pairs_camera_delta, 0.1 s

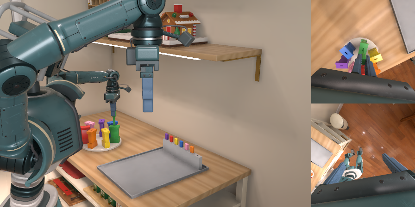R -16 -11 730, 1 96 28, 1 28 -96, 110. L -227 54 1775, 0 96 29, -18 28 -94, 11. Base. Camera 737, -1 -96 -28

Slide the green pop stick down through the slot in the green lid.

R: position x=+0 y=+0 z=+0 | L: position x=+0 y=+7 z=+2 grip=-11 | base forward=+0 left=+0 turn_left=+0.0
